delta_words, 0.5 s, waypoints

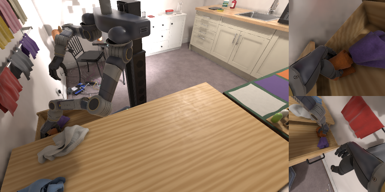R -588 517 788, 0 100 0, -46 0 -89, 40, tips 15 19 124, 21 74 125, 4 75 125, -13 75 122, -28 77 109. L -594 746 468, 9 99 -13, 91 -3 41, 43, tips 15 -18 124, 21 -76 125, 4 -76 125, -13 -76 122, -28 -78 109. Base. Camera 1449, -2 67 74, 100 3 0

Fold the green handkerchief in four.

R open 1t500500500i501500500m500499500r500501500l500501500 L right 8 up 2 away 3 tipaway 1 tipright 2 open 14t500508500i500492500m500491500r500491500l500492500 B500500500
